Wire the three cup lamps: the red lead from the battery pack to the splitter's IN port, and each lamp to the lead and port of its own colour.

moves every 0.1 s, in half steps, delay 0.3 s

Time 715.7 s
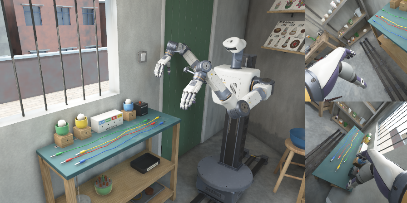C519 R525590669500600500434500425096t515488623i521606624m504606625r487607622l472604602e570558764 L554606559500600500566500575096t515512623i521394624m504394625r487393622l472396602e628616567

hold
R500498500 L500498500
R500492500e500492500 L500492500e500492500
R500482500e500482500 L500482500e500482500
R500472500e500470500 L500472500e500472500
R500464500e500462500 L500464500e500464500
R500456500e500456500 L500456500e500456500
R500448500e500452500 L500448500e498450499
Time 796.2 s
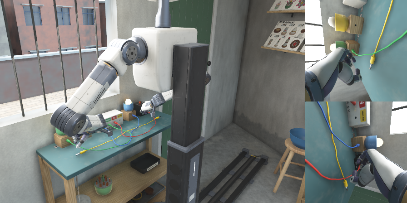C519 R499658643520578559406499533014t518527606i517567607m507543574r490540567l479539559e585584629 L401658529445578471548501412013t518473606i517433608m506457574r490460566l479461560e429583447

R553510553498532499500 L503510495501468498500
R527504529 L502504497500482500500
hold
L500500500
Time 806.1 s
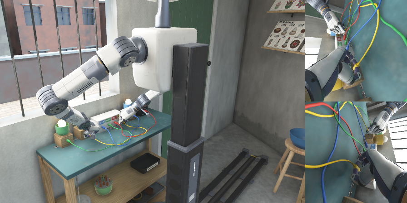C519 R453665619456580542431500428003t517534607i518557609m507545562r490543556l478542551e554581642 L409664570455580540434500425003t518467607i518443609m507455563r490457556l478458551e405572471

Rt500513493i503486491 Lt500487493i502513492
Rt500515493i503484490 Lt501485492i503515491
Rt500516492i500484490 Lt501483491i504516490
Rt502518491i502482488 Lt501482489i504517488
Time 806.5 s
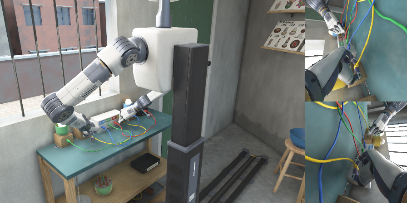C519 R452663621450574545433500426003t518534606i520557609m507545562r490543556l478542551e557584639 L407663571450574545433500425003t518467607i518443609m507455563r490457556l478458551e411578466

hold
Rt501509495i501490494 Lt500490495i502510495
Rt500500499i501500500 Lt500500501i500501500
Rt500498500i500502500 Lt500502500i500498500
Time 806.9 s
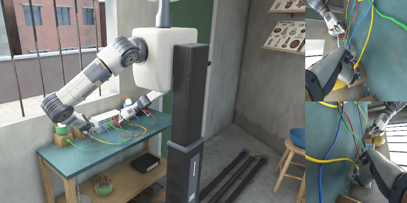C519 R452663621450574545433500426003t517534607i519557609m507545562r490543556l478542551e557584639 L407663571450574545433500425003t518467607i518443609m507455563r490457556l478458551e411578466

Rt500495501i500504500 Lt500505502i499496500
Rt500493501i500508499m500499503r500499502l500499501 Lt500507500i499491499m500501503r500501502l500501501
Ri499507499m500499506r500497503l501497503 Lt499504500m500501507r500504504l501503503
R501500498t500500499i499504499r500498506l500499504 Lt500500498i500496499m500502507r500501505l501503505
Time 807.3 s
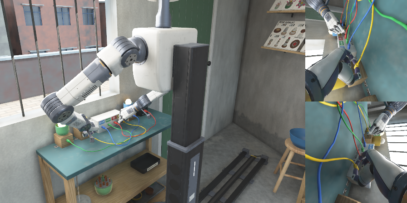C519 R451663621450573546433500426005t517533606i519559609m507545562r490543556l478542551e557584639 L407663571449573545433500425005t518468607i518442609m507455563r490457556l478458551e411578466

Ri499500499m499500506r500499504l501499503 Lm500501507r500501503l501502506
R505500496m499500506r500500503l501500506 L504500498t500498499i500501500m500500505r500500506
R512502491t501501500r500501504 L509502492l500500503
R519502483m500499503 L515504486m500499502r500501505
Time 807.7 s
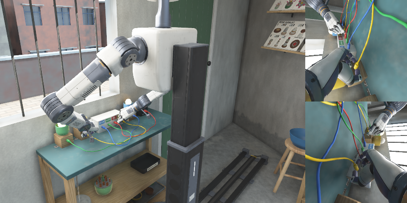C519 R451663621450573546433500426013t517528607i518566608m507544568r490540560l478540554e557584639 L406663571449573545434500425012t518472607i518434608m507457569r490459560l478461554e411578466

R523504481 L519504483r500500502l500500502
R516502484m500500501r500500502 L516502488
hold
Rr500499501 L500500500
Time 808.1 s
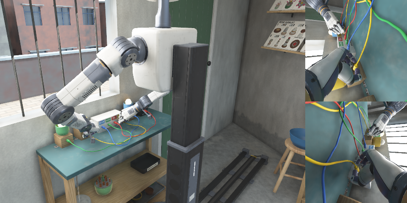C519 R454663619450574545433500426010t518529606i518565608m506544573r490541564l479540559e559584638 L408663569449573545434500425010t518471606i517435608m507457573r490460565l478461558e412578465

hold
hold
Rt500505500i500495500 Lt500495500i501505500
hold
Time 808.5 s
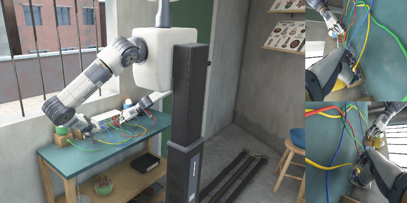C519 R455664617450573546433500426010t518529606i518565608m506544574r490541566l479540559e561585637 L410664568449573545434500425010t518471606i517435608m507456574r490460566l478461560e414579463

Li501505500
Ri501495500 Li501505500
Ri501495500 Li500505500
Rt500501500i501495500 Lt500499500i500505500
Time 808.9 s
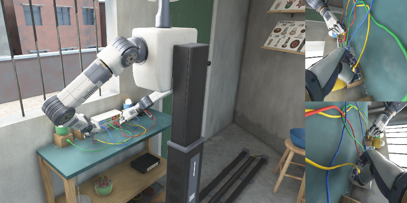C519 R455664617450573546433500426004t518533607i518561608m506544574r490540566l479540559e561585637 L410664568449573545434500425004t518467607i518439608m507456574r490460566l478461560e414579463

Rt499502500i500495500 Lt500498500i500505500
Rt500503500i500495500 Lt500497500i501505500
Rt500503500i500495500 Lt500496500
Rt500499499i500499499 Lt500498498i501503498
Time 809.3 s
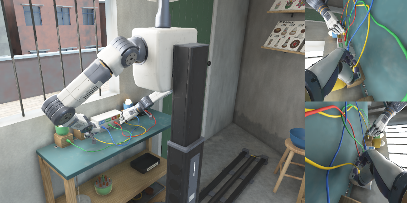C519 R455664617450573546433500426000t518535607i519556608m506544574r490540566l479540559e561585637 L410664568449573545434500425000t518465607i519444608m507456574r490460566l478461560e414579463

Rt501506496i502493496m500500499r500500499l500500499 Lt501492495i502509494m500500498r500500498l501499498
Rt502514492i503487491m500500497r500500497l500500497 Lt502486491i503514490m500500497r500500497
R499500502t502518490i503484489 Lt502484491i502515490l501499497
R494500506t502515492i502487491m500500497r500500497 L497500505i499513491m500500497r500500497
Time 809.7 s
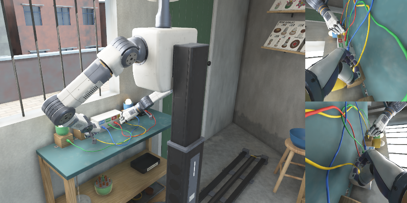C519 R455664617450573546433500426000t517535607i519554608m506544574r490540566l479540559e561585637 L410664568449573545434500425000t518464607i519446609m507456574r490460566l478461559e414579463

R489498512t501510495i502490495m500500497r500500497l501501498 L490498510t502484491i502515490m500500497r500500497l500500498
R484498516t500508496i501492496m500500497l501501498 L483498513t502486492i503513491m500500497l500500498
R479498520t501510495i502491495m500500497r499500497l500501498 L479500516t502485492i503514491m500500497r500500497l500500498
R475500523t501512494i502489494m500500497r499500497l500500498 L477500519t502484491i503515490m500500497l500499498
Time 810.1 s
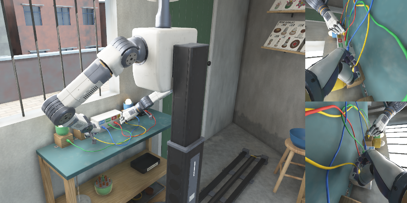C519 R455664618450574545433500426000t518537606i519552607m506544570r491540562l479540556e561585637 L410664568449574545433500425000t517463606i519448608m507456570r490460562l479460556e414579463

R473500526t501514493i502488492m500500497l500500498 L474498522m500500497r500499497l500499498
R472500528t502515492i503486491m500500497r500501497l500500498 L474498522m500500497l500499498
R473500526t502517491i503485490m500500497l500501498 L474498522r500499498l500499498
R477498524m500501498
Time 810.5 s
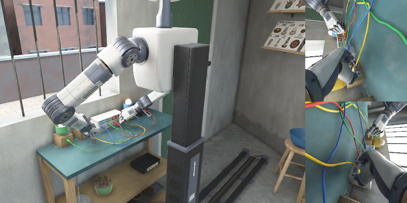C519 R453664619450574545433500425000t518537605i519552607m506544567r490540559l479541554e558584638 L408664570450574545433500425000t518463605i519448607m507456566r490460559l479460554e412579466

Rt501516492m500501498r500501499l500501499 L478496518m500499498r499499499l500499499
Rr500502499
R481496521 L481496517
R491496511 L492496507r500499499
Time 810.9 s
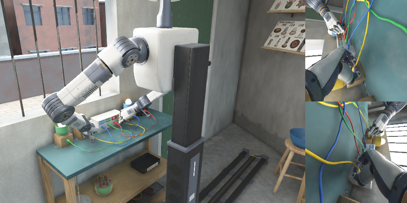C519 R452664620450574545433500425000t518537605i520552606m506544563r490541557l478541552e556584639 L407664571450574545433500425000t518463605i519448607m507456564r490459557l478458552e411578468

R502496501 L502496497
R503498499 L503498495
R502498501
L502498497t502487494i503512493r500499499l500500499
